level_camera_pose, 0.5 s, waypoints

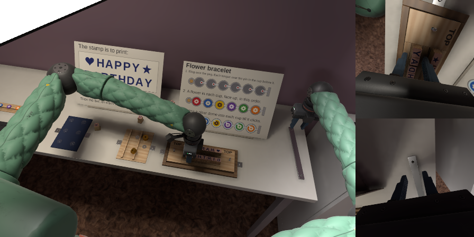R 561 858 668, 0 100 0, 99 0 -12, 36. L 74 883 522, -1 100 0, 17 0 99, 36. Camera 1724, 2 78 63, 100 -3 0
R640714417500600500599500488036 L519721381499600500517500599036

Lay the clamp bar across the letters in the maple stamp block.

R640714417500600500599500488042 L517713381501600500517500599036
